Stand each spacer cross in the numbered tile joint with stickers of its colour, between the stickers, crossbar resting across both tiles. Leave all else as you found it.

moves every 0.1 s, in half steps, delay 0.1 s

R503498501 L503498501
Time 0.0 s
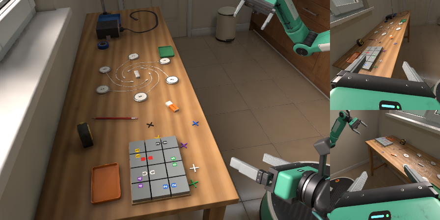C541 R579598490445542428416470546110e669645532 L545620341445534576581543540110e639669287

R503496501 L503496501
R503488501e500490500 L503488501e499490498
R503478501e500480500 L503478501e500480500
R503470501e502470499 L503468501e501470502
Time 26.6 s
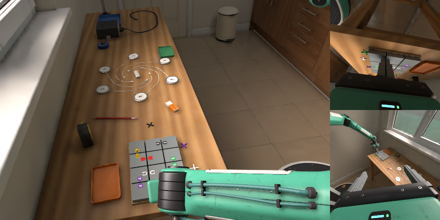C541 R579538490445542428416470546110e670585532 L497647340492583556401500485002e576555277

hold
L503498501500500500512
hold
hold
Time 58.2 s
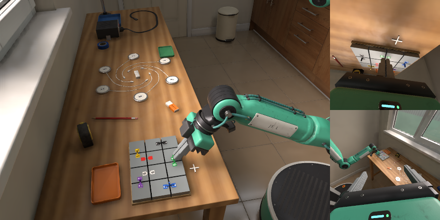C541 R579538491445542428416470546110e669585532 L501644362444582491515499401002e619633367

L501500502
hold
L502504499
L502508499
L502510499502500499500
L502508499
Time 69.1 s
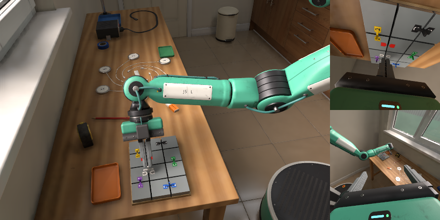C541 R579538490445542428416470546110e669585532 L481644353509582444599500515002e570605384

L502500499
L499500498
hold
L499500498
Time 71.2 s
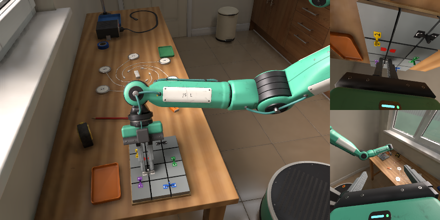C541 R579538490445542428416470546110e669585532 L481646353509582444599500515014e570605383

L511446502
L519424507500500500540
L532418512500500500540e513496534
L542426515500500500540e521492553
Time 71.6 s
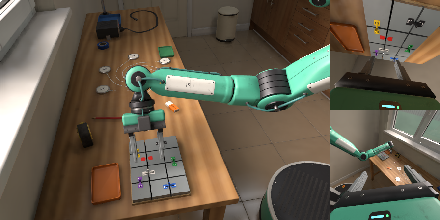C541 R579538490445542428416470546110e669585532 L485633355508583444599500515079e572605388

L542444515499500498529e522488558
L538462513499498498510e520488552
L526478509e513488537
L514488503e506490523
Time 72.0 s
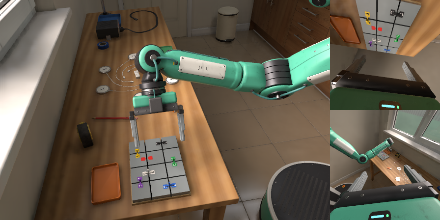C541 R579538491445542428416470546110e670585532 L492624358508583444599500515110e577603398

L507496500e501494512
hold
hold
hold
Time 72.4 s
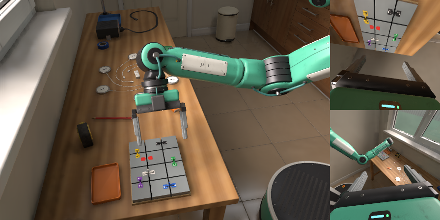C541 R579538491445542428416470546110e669585532 L493623358509582444599500515110e577603400

L502498499
hold
hold
hold
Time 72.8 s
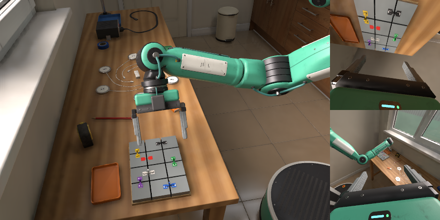C541 R579538491445542428416470546110e669585532 L493623358509582444599500515110e577603400

hold
hold
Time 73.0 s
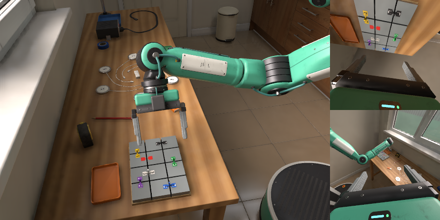C541 R579538491445542428416470546110e669585532 L493623358509582444599500515110e577603400

L502498499
done
